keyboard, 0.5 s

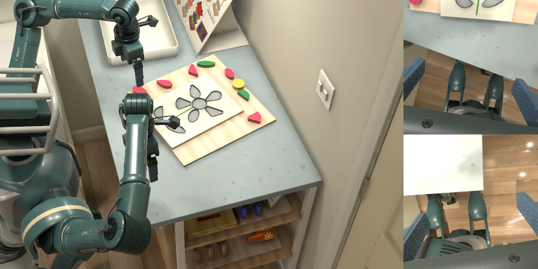R -148 1207 925, 0 100 0, 44 0 -90, 110. L -201 1167 1227, 0 100 0, 44 0 -90, 110. Base. Camera 2321, 0 77 64, 100 0 0

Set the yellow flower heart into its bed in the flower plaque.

B 5 18 -1.7
